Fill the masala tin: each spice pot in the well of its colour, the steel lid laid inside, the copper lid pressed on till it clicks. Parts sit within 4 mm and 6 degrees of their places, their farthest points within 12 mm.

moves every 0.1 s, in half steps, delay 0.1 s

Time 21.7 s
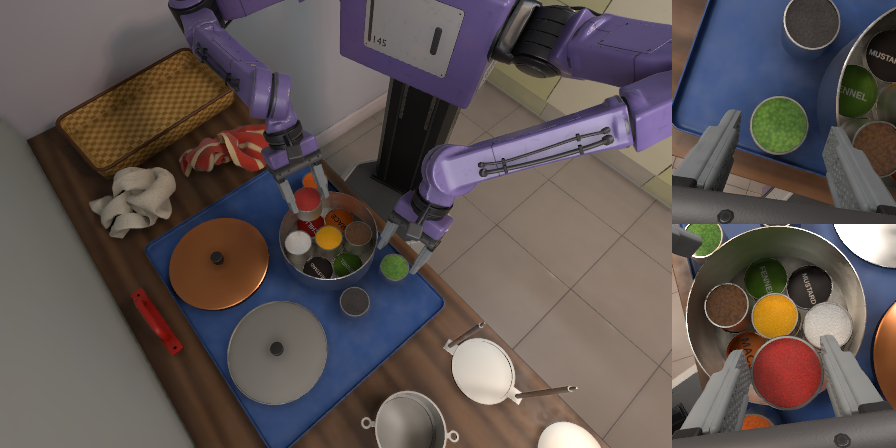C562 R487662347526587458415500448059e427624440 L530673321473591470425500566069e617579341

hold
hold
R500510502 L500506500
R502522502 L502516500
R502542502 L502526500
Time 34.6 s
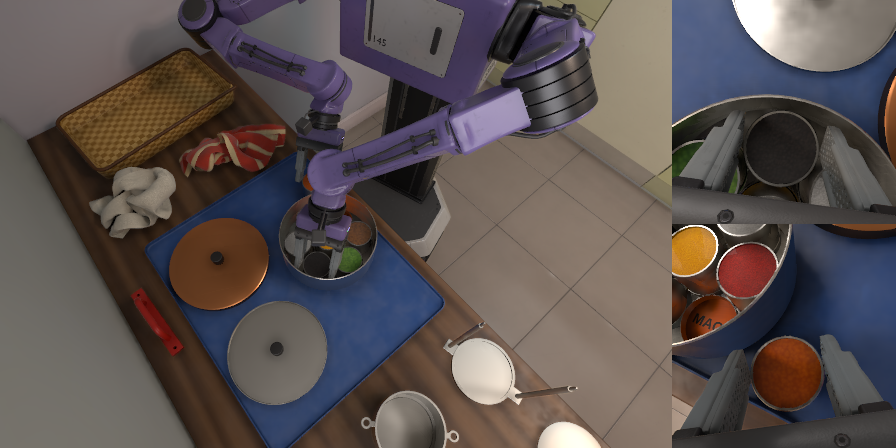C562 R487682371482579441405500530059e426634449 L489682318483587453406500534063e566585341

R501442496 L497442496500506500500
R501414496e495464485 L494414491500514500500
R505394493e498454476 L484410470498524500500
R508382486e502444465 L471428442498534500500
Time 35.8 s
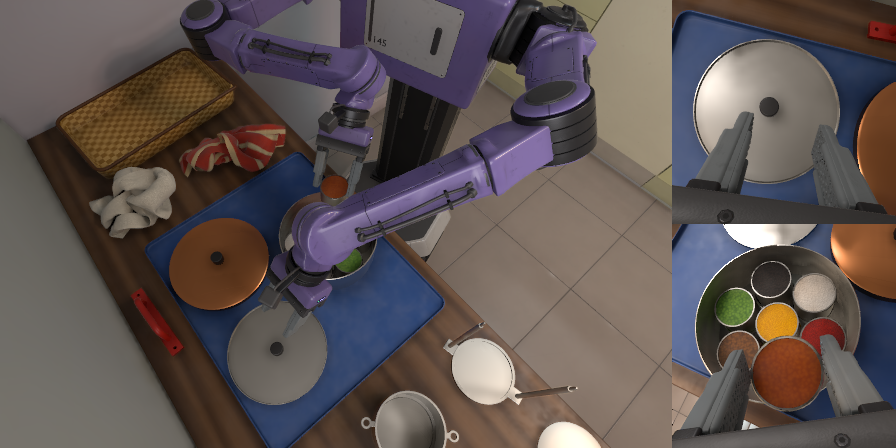C562 R499660351479579442406499533059e436622424 L474667287460585466435500576050e571594336

L480534457498524502500
R502504500 L490522477498514502500
hold
hold
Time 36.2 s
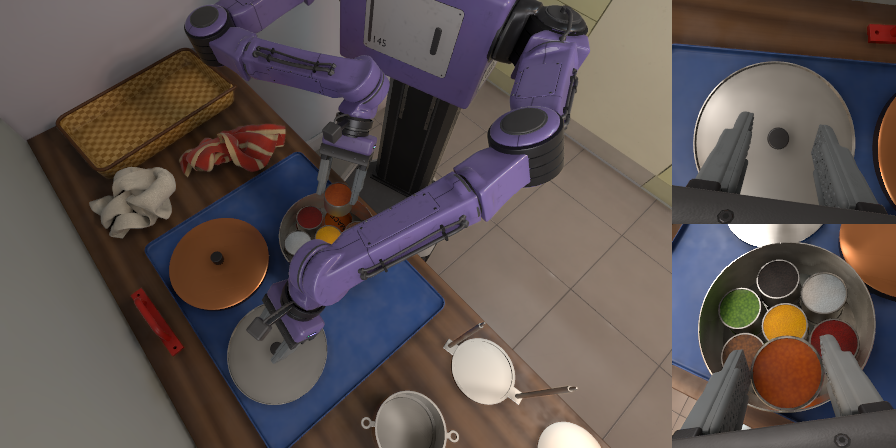C562 R500662349479579442406500533059e438624422 L470672280455584471446500584050e567605335

hold
hold
R502510500500502500500 L500512500
R502522502 L498524500
R502542502 L498540500
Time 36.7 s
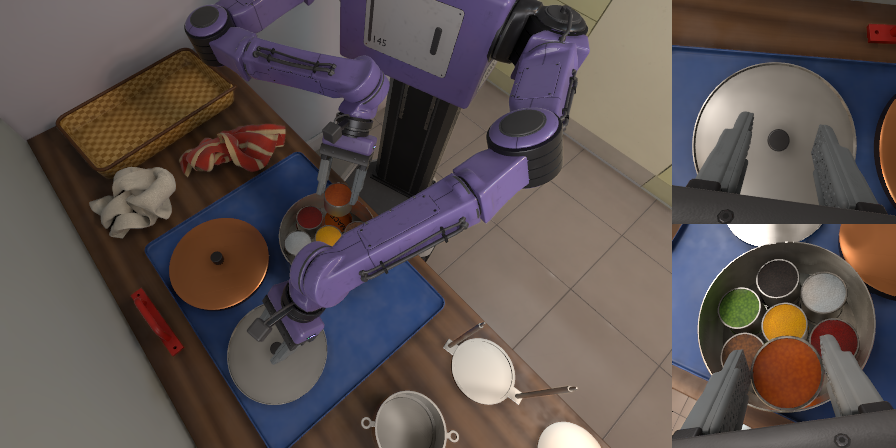C562 R500663349479579442406500534059e438624422 L470673280454584471446500584050e567606335

R502558500 L498550500
R500568500 L500558500
R500570500 L500558500
R500562502e504542511 L500554502
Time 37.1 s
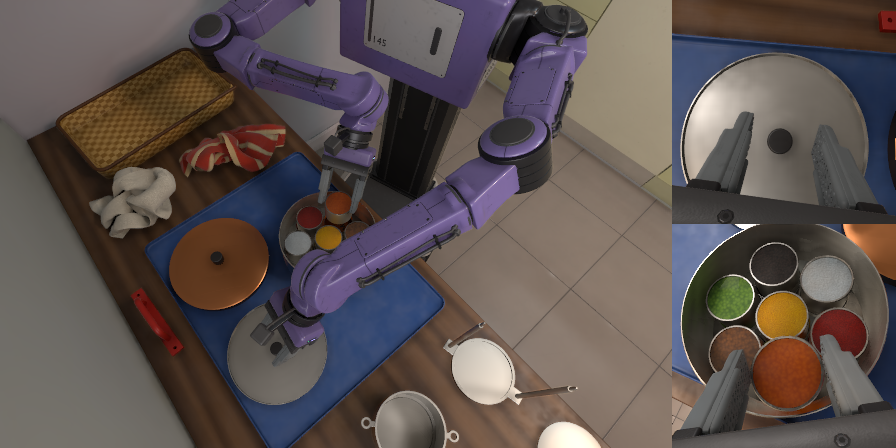C562 R501672349479579442406500534059e439628422 L470681280454584471446500584050e565610335

R500550502e504536509 L500546502
R500536502e503526508 L500536502
R500526502 L500526500
R500514500
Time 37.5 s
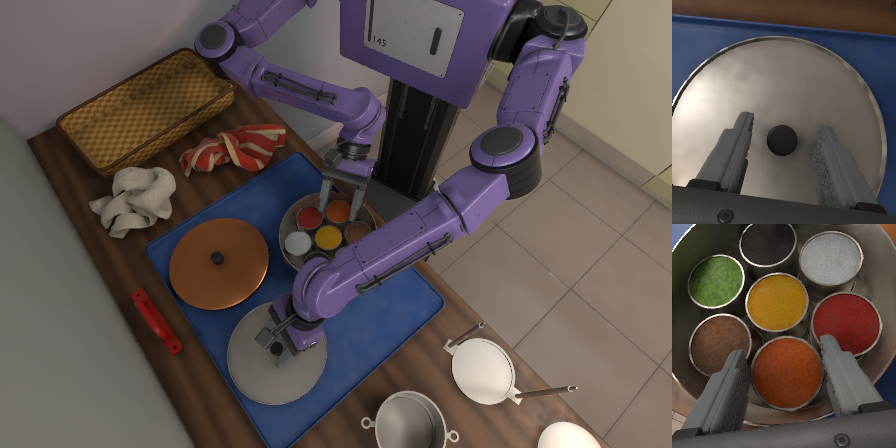C562 R501680349479579442406500534059e440634424 L470689280454584471446500584050e564615336

hold
hold
hold
R500504502500500500510 L500500500500500500463
R500504502500500500504
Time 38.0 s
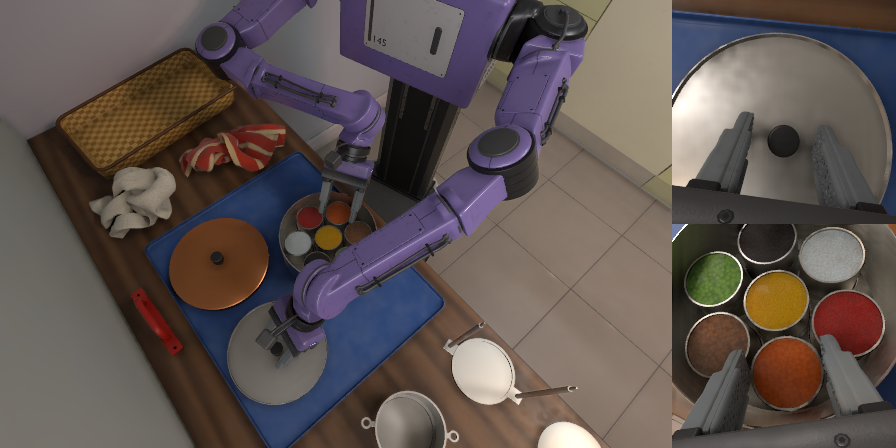C562 R501681349479579442406500534059e440635424 L470690280454584471446500584050e563616336

hold
hold
R500500500
R496484499
R487466496502498500500
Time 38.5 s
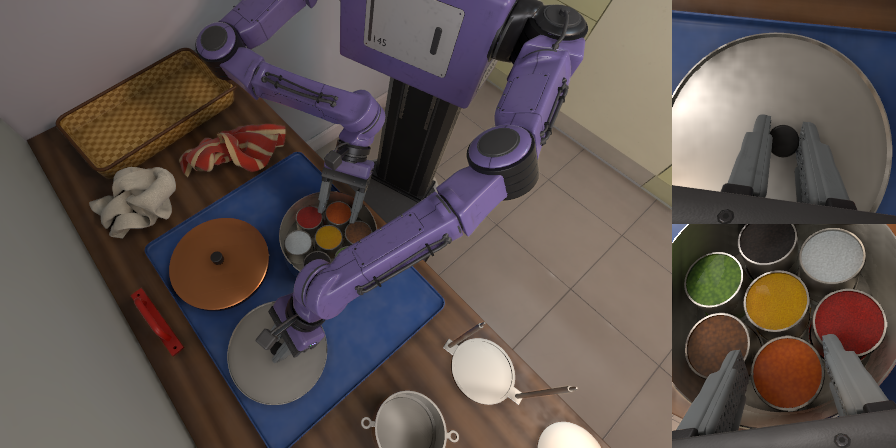C562 R501681349479578442406500534063e440635424 L470690280454584471446500584023e563616336

R459448485502494500500
R428444474502490500500
R400454463504486497500
R385468458504484497487 L500496502
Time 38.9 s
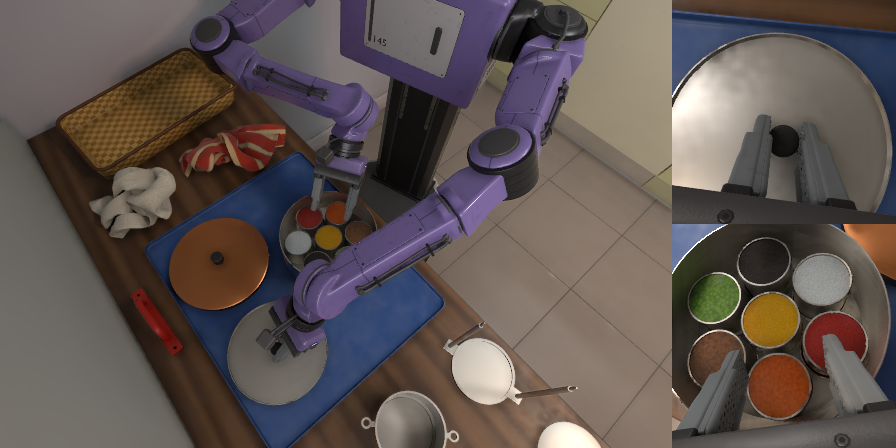C562 R496675347480579442405500532063e437632427 L470690280454584471446500584023e563616336

R378480455504484497500 L500480502
R376490454504482499500 L502456502
R374494454504482499500e478502545 L506422509
R374498454504482499500 L510398523
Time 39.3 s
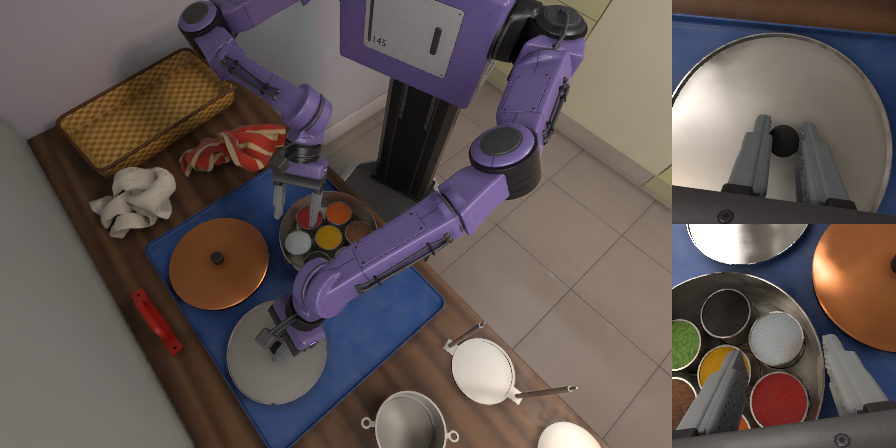C562 R477671340487581443403500523063e430630436 L470688280454584471446500584023e564615336

R374498454504482499500 L521394549
R374500454504484499500 L534406575e561396491
R374500454502484500500 L545436600
R382502456502484500500 L554464616
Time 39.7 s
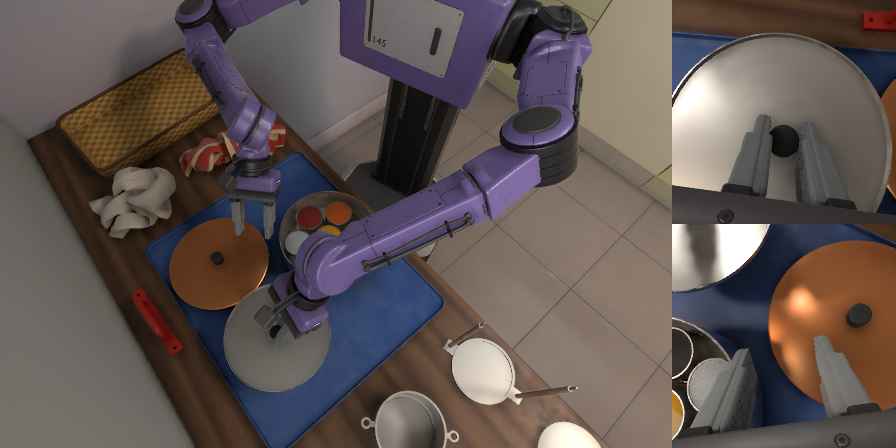C562 R456671332493583444401500513050e428630440 L472672286454584470446500584023e572601334

R400506463502486500500 L558488626
R424512473502488500500 L558496628
R454510484 L558500628
R476506492 L555500622
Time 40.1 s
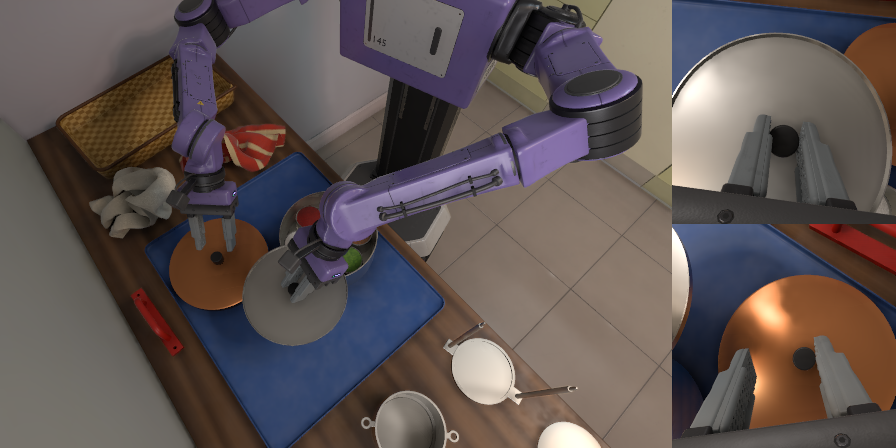C562 R439672326498584445400501504050e428629439 L481667305454584470446501584023e582588335

L548502607
L537500583500498500500
L524502553
hold
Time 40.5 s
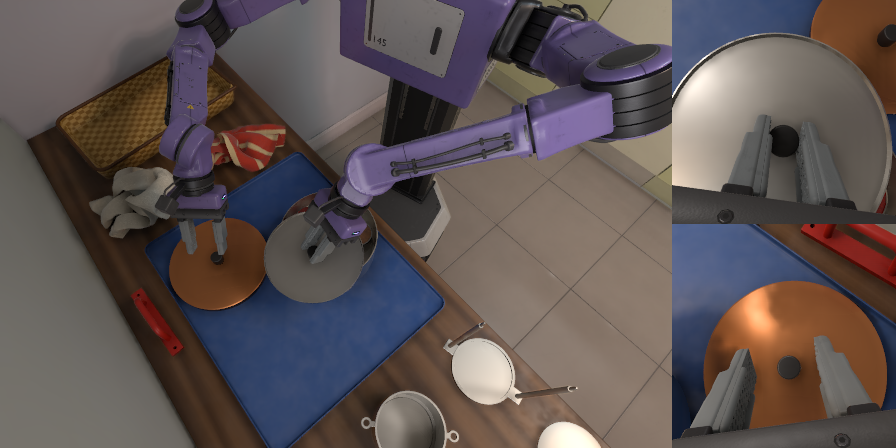C562 R436672325499584445400501503050e429629438 L489667322454584470446500584023e588582336

hold
hold
hold
R502508502500500502500 L508500519
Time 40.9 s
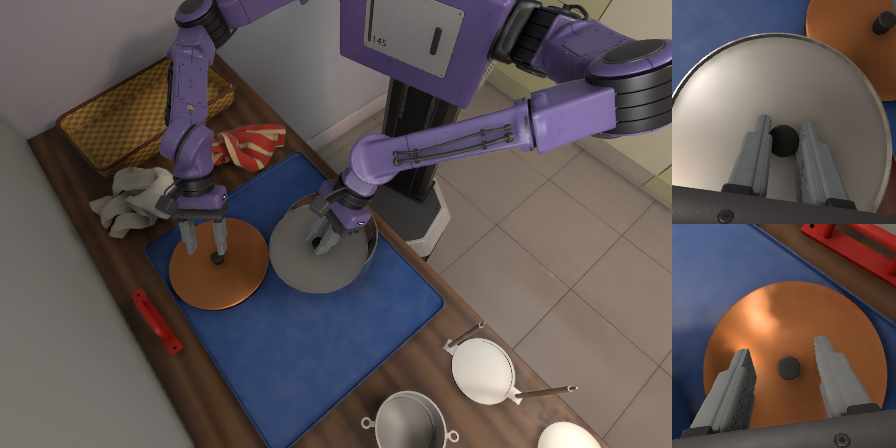C562 R436673325499584445400501503050e429629438 L490668326454584470445500584023e588581337

R502516502 L517500536
R502526502 L523504551500502500500
R502532500 L524506555
R502538500 L520512545
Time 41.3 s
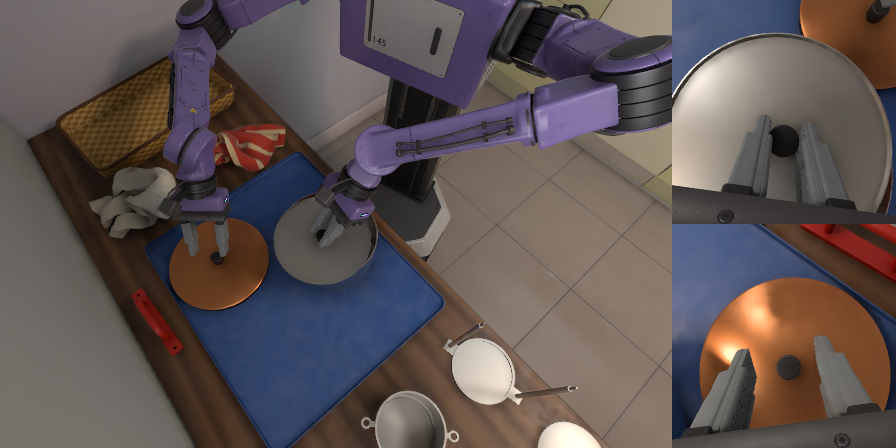C562 R436675325498584446400500503050e429630438 L492668331454584470446500584023e589580337

R500542500 L514518532
R500542500e508526499 L507526517
R500540500 L504532509
R500536502 L501536504
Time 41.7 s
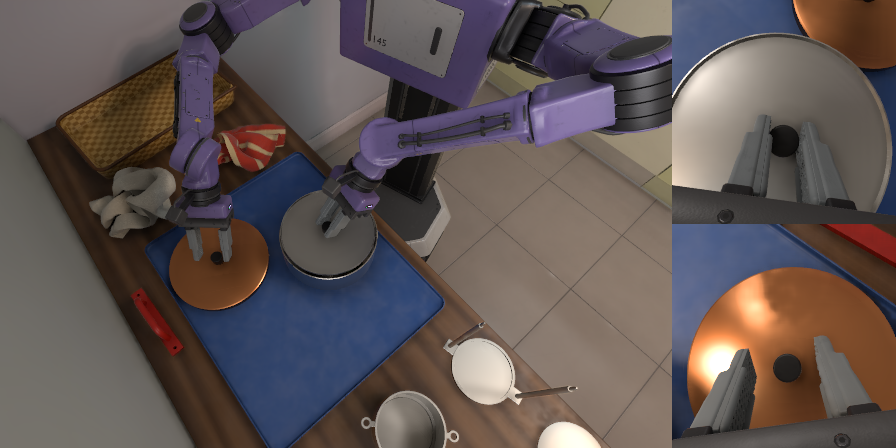C562 R437682325498584446400500503050e430633438 L495671336454584470446500584023e589580337

R500530500 L500534500
R500522500 L500530500
R500516500 L500524500
L502516500
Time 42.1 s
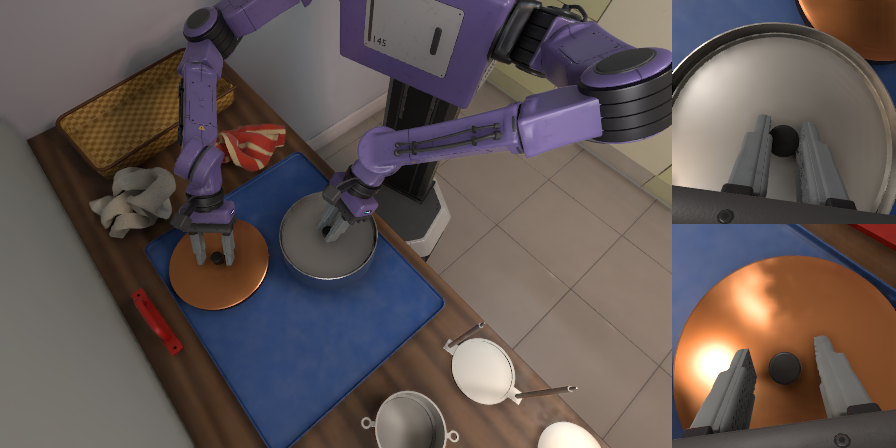C562 R436687325498584446400500503050e431636438 L494677336454584470446500584023e587583336

hold
hold
hold
R500500500500500500463 L500500500500500500517
hold
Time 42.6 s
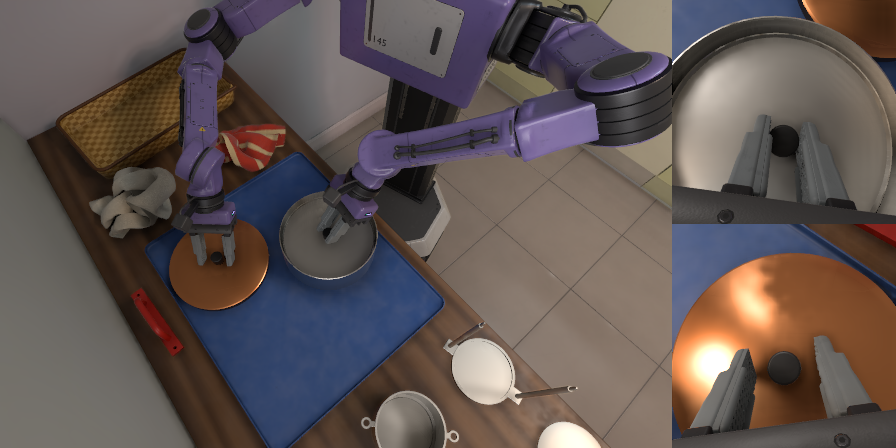C562 R437687325498584446400500503050e431636438 L495678336454584471446500584023e587584335

hold
hold
L500500502
hold
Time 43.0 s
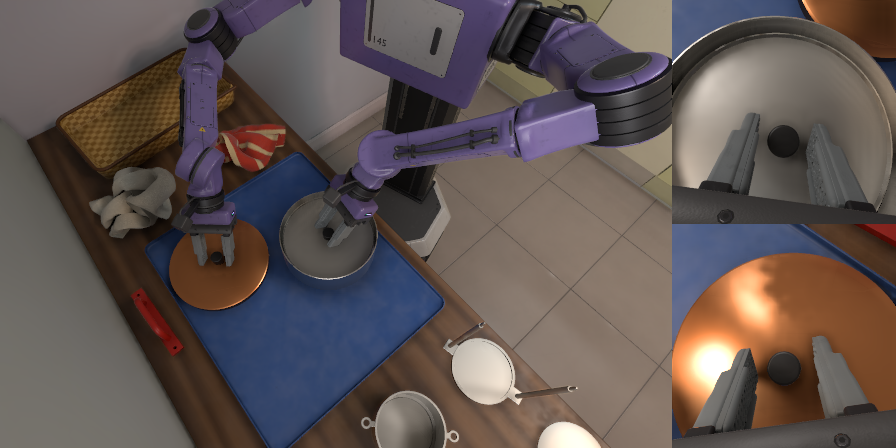C562 R436688325498584446400500503032e431636438 L495678336454584471446500584040e587584335

hold
L500500500
R500496500 L500496500
R500478500 L502476500500498500500
R502454502 L504450497500496500500
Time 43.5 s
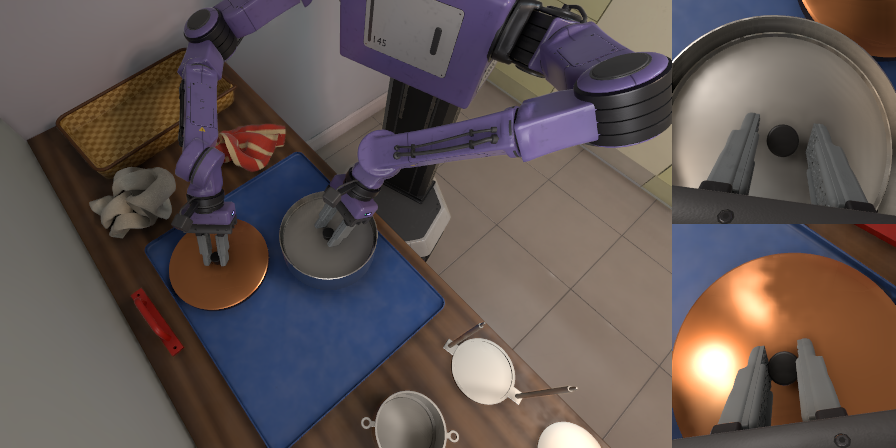C562 R436688325498584446400500503024e431636438 L495678336454584471446500584040e587584335

R506418501 L511414492502492498500
R517394505 L522388486502488498540e550438529
R544390508500498500500 L538374475502484498540
R575406513 L555374466504482497536
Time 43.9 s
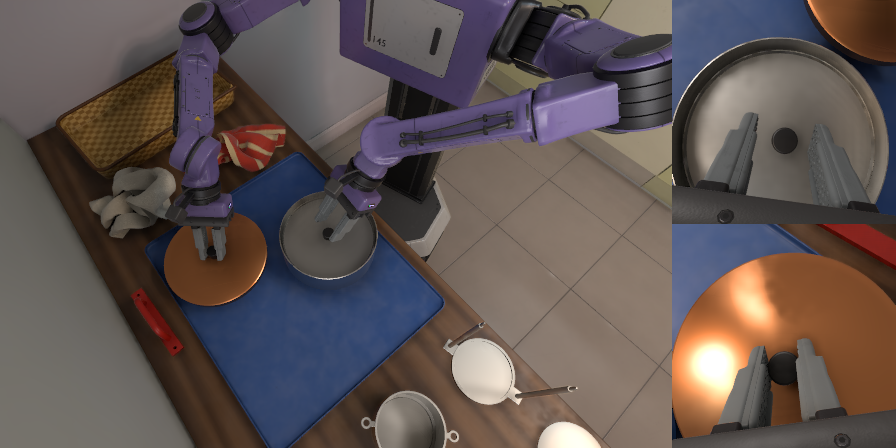C562 R437677325498584446400500503024e429631438 L496667335456584469443500582058e591578338

R605438517500496500500 L577390451504482497500
R624468520 L594410438503482495500
R634488522e509506484 L609444429503482495500
R638496522500496500500e515508473 L615470426503482495500
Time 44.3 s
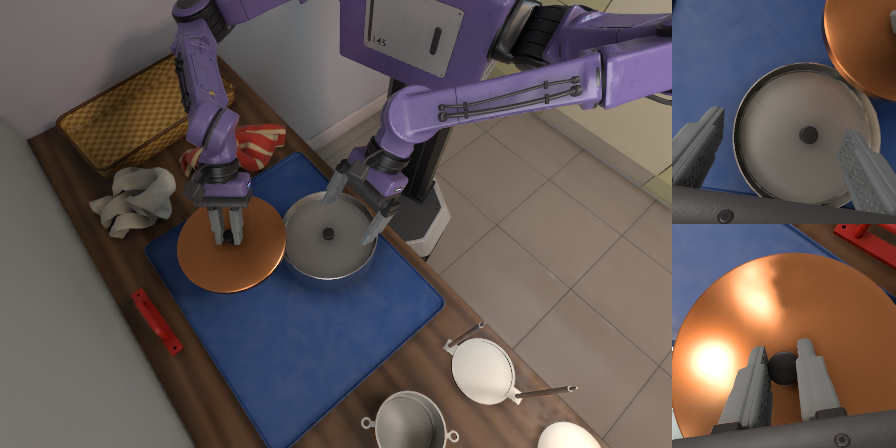C562 R451665327499584445400500502024e428626438 L507648328460585466435500576094e607571343

R638498522 L604490432504484497500
R632500521 L584498446502488498500
R613500520500498498500 L553500466500492498500
R588500516 L527502483
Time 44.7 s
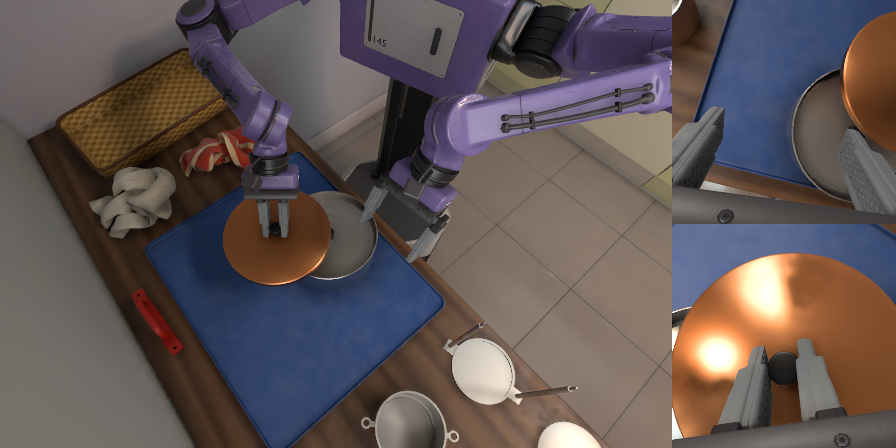C562 R473665331499584445400499500024e431627433 L523645317464586465429499570094e624575346

R553498511500498498500
R525500506
hold
hold
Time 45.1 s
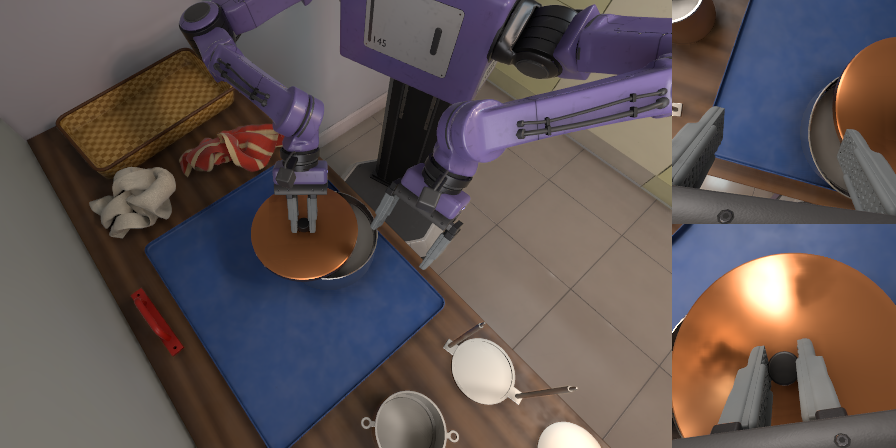C562 R485665333500584445400500499024e433627429 L527645315465586464428500569094e626577346

hold
hold
R519498503
R536500506
R554502508
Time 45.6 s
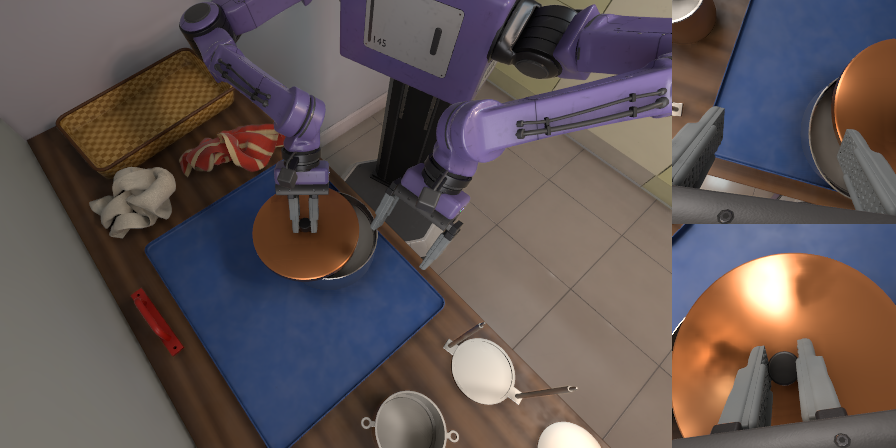C562 R485665333501584445400500499024e434627429 L527645315465586464428500569094e626577346

R559504510
R550508509
R532514506
R515520505
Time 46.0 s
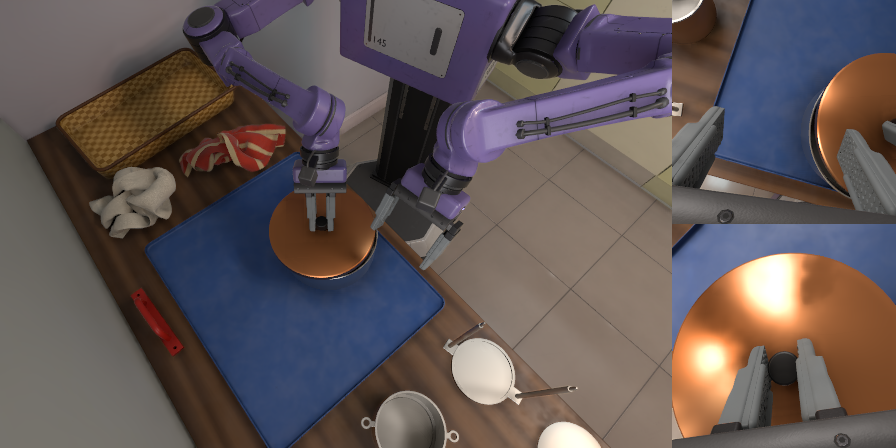C562 R494666334501584445400500499024e436627426 L527645315465586464428500569094e626577346

R507524503
R502528502
R500530500
R500528500
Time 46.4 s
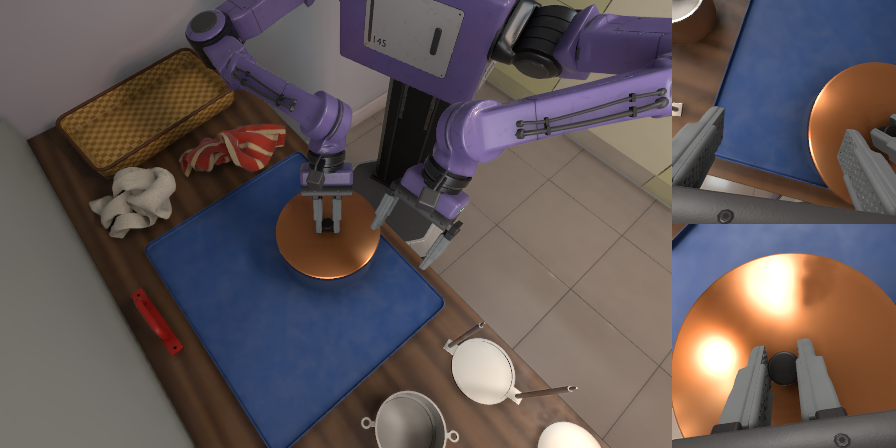C562 R496670335501584445400500499024e437629425 L527645315465586464428500569094e626577346

R500526502
R500528502502500500500
R500534502 L500500498
R500540502
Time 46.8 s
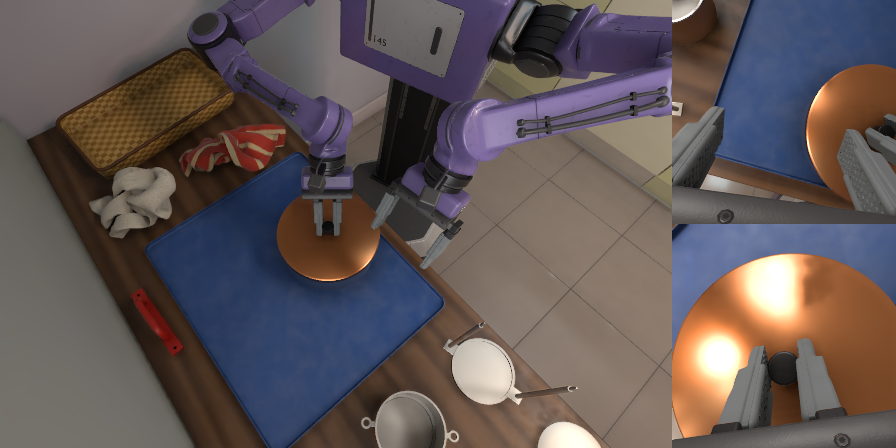C562 R496672335500583445400500499024e437630425 L527645315465586463428500569094e626576346

R500544500
R500544500
hold
hold
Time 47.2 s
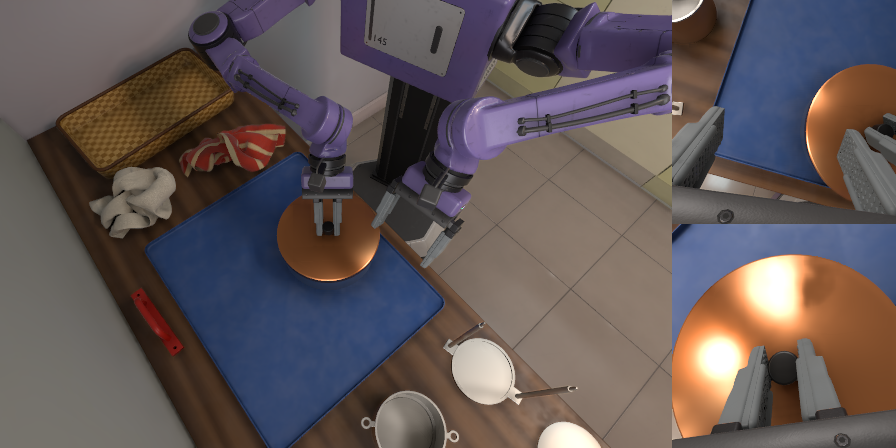C562 R496672335500583444400500499024e437631425 L527644316465586463428500569094e626577346

hold
R498534500
R498522500
R498512500
R500502500
R500498500e502498498
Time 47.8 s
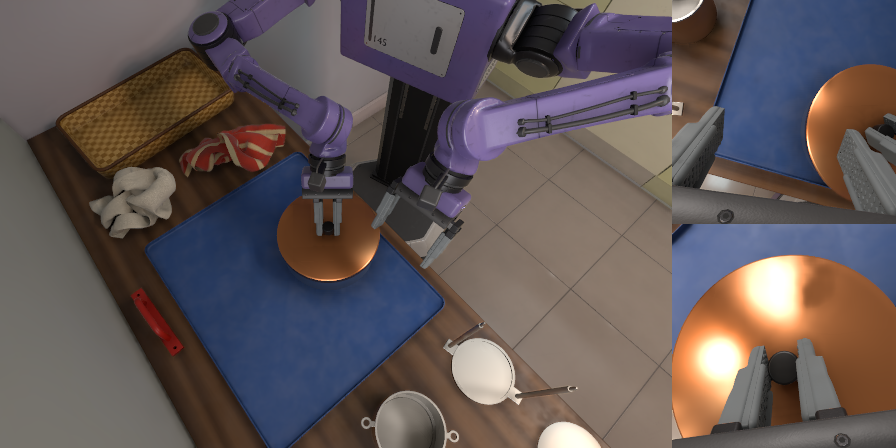C562 R496672335500582443400500499024e437631426 L527645315465586463428500569094e626577346

R500494500e502498498
Re502498498
hold
hold
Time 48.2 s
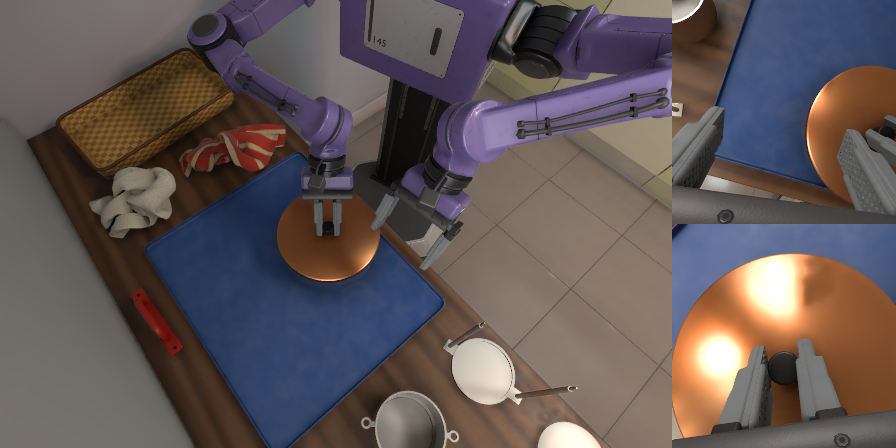C562 R496672335500584445400500499024e437630425 L527645315465586464428500569094e626577347

R500494500500500500516
hold
hold
R500502502502500500500
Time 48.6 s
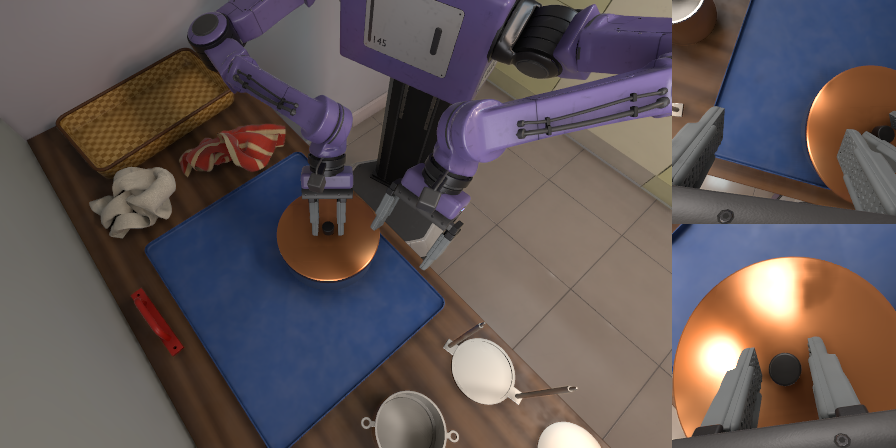C562 R496671335500583445400500499040e437630425 L527645315465586464428500569094e626576346

R500500502502500500540
R500480502502500500540
R500456502500500500524
R499422506
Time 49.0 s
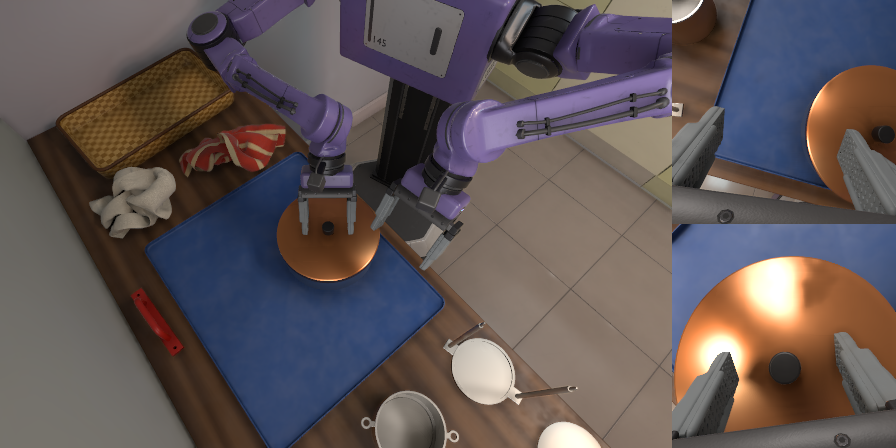C562 R496670335501584446400500499093e437629425 L527645315465586464428500569094e626577346

R499400516
R500394543
R500408567
R498438578e470474538
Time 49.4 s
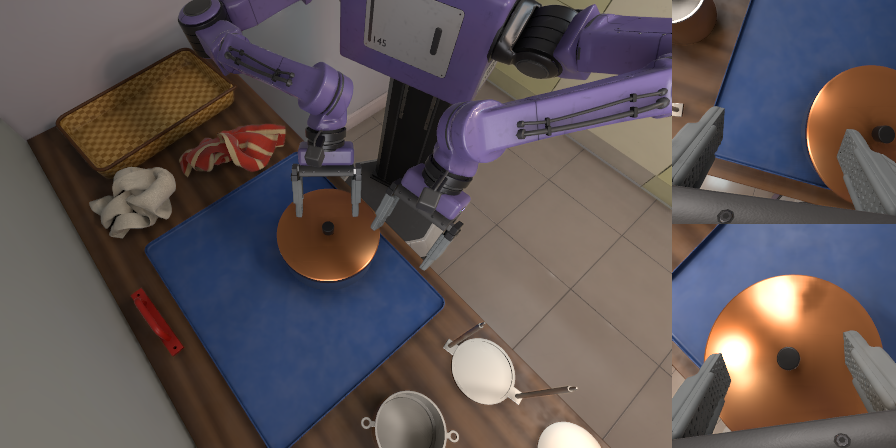C562 R496655338501584445400500499094e436622425 L527645315465586464428500569094e626577346

R499470573
R499490551
hold
hold
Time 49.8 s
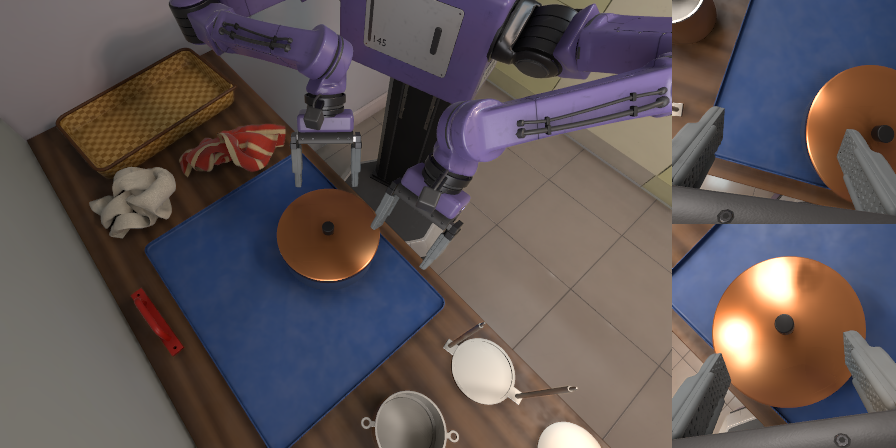C562 R496649349501584445400500499094e431619431 L527645315465586464428500569094e626577346

hold
hold
hold
hold
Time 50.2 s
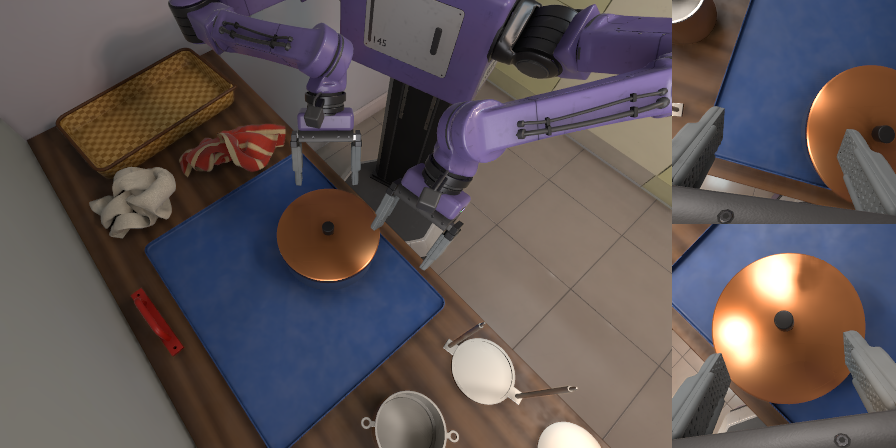C562 R496649350501584445400500499094e431619431 L527645315465586464428500569094e626577346

hold
hold
hold
hold
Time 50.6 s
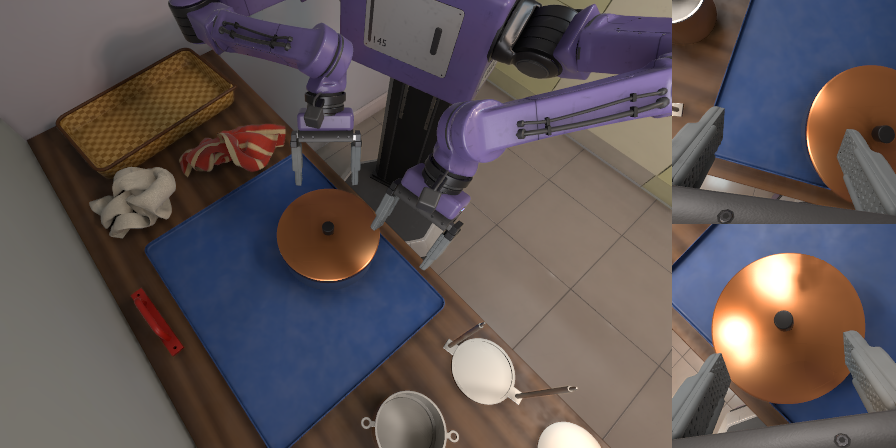C562 R496649350501584446400500499094e431619431 L527645315465586464428500569094e626577346

done
